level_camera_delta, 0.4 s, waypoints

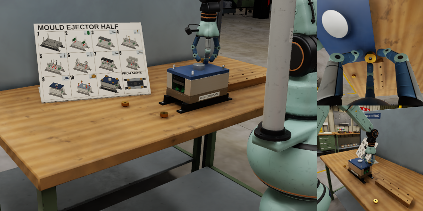R 197 332 1430, 1 100 -1, 2 1 100, 40, tips 0 -28 146, 24 14 147, -24 14 146. Base. Camera 1380, 1 35 94, 100 -4 0

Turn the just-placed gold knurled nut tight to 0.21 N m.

R500500500499389501501t500499500i500500500m500500500 B500500500
